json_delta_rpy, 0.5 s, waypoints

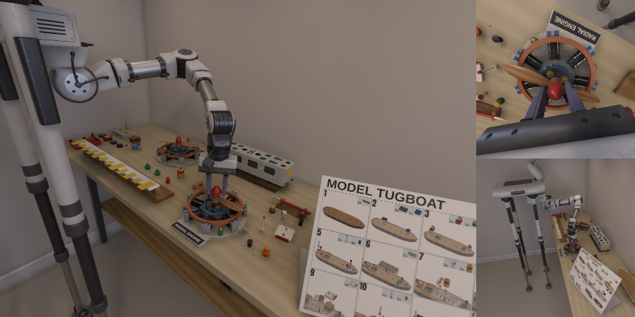R 435 -402 100, -1 0 -100, -58 82 0, 36. Base. Camera -41 -804 501, 75 52 -41, 60 -80 8

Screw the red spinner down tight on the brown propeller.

{"arm": {"position": {"x": -0.8, "y": -0.3, "z": 0.8}, "rotation": {"roll": 0.2, "pitch": -0.5, "yaw": 6.8}, "grip": 0.18}, "base": {"forward": -0.4, "left": -0.3, "turn_left": 0.0}}
